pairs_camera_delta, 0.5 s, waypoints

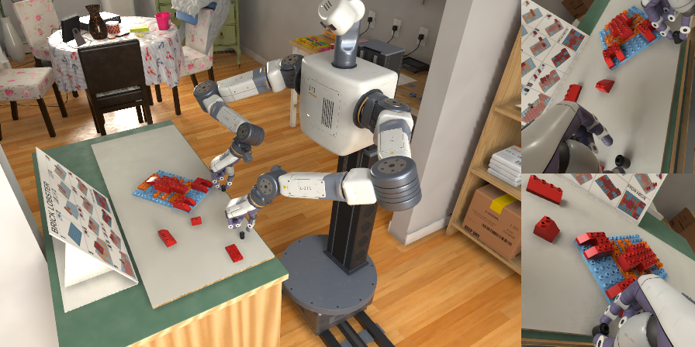R -134 44 1407, 1 81 58, -99 7 -8, 3, tips 15 33 124, 17 58 126, 7 44 71, -10 41 63, -21 39 58. L -58 161 1205, 1 81 58, 96 16 -24, 16, tips 15 -25 125, 16 -69 125, 6 -43 74, -10 -40 66, -21 -39 60. Base. Camera 888, -1 -81 -58

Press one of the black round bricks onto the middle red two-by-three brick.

R: position x=+0 y=-23 z=-16 rotation rx=-0.1 ry=-0.4 rz=-0.1 grip=-2 thumb thumb_x=+2 thumb_y=+14 thumb_z=-5 index index_x=+2 index_y=-15 index_z=-6 middle middle_x=+0 middle_y=+0 middle_z=-5 ring ring_x=+0 ring_y=+0 ring_z=-5 little little_x=+1 little_y=+1 little_z=-3 | L: position x=+1 y=+0 z=+0 grip=+1 thumb thumb_x=+0 thumb_y=+0 thumb_z=+0 index index_x=+0 index_y=+0 index_z=+0 middle middle_x=+1 middle_y=+0 middle_z=-1 ring ring_x=+0 ring_y=+0 ring_z=-1 little little_x=+0 little_y=+0 little_z=+0 | base forward=+0 left=+0 turn_left=+0.0
